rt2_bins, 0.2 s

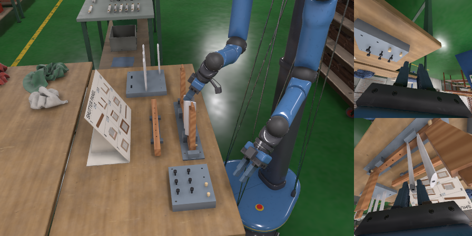R 442 -67 229, 36 -35 -86, 71 71 0, 22. L 453 375 141, 66 7 -75, -10 99 0, 24. Base. Camera 986 1000 982, -34 -74 -59, -90 43 -2

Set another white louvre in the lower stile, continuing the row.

0 128 128 133 128 128 128 196 128 128 128 128 128 128 189 128 128 128
